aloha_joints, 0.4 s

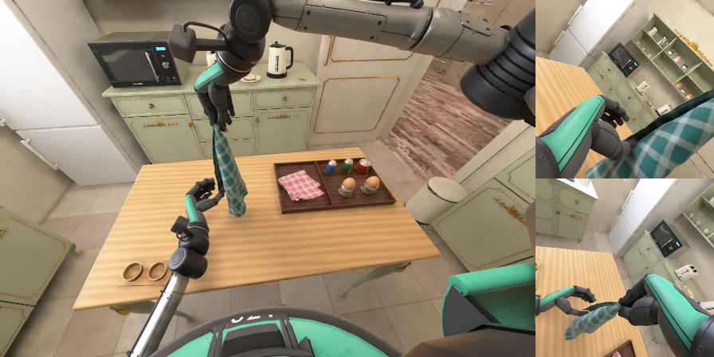R joints 108 30 -90 102 88 -64 32, 459 44 352, -1 -1 -100, 72 70 -1, 0, tips 13 43 125, 24 48 125, 4 50 125, -12 47 122, -28 49 109. L joints -20 12 -21 119 116 22 -26, 456 92 153, 76 -65 -8, -65 -76 1, 34, tips 15 -22 124, 21 -71 126, 4 -72 125, -13 -72 122, -28 -74 109. Torso joints 369. Base. Head -8 46. Camera 90 -11 566, 67 -10 -74, -14 -99 0
[-0.350, 0.205, -0.359, 2.082, 2.031, 0.385, -0.460, 0.36, 0.015, -0.022, 0.124, 0.021, -0.071, 0.126, 0.004, -0.072, 0.125, -0.013, -0.072, 0.122, -0.028, -0.074, 0.109, 1.886, 0.523, -1.567, 1.781, 1.532, -1.110, 0.561, 0.00, 0.013, 0.043, 0.125, 0.024, 0.048, 0.125, 0.004, 0.050, 0.125, -0.012, 0.047, 0.122, -0.028, 0.049, 0.109, 0.369, 0.000, 0.000, 0.000, -0.140, 0.804]

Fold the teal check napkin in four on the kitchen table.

[-0.351, 0.205, -0.359, 2.082, 2.031, 0.385, -0.460, 0.24, 0.015, -0.028, 0.124, 0.021, -0.064, 0.126, 0.004, -0.066, 0.125, -0.013, -0.064, 0.122, -0.028, -0.068, 0.109, 1.886, 0.523, -1.567, 1.781, 1.532, -1.110, 0.560, 0.00, 0.017, 0.064, 0.116, 0.020, 0.037, 0.121, 0.004, 0.044, 0.123, -0.012, 0.047, 0.122, -0.028, 0.049, 0.109, 0.369, 0.000, 0.000, 0.000, -0.140, 0.804]
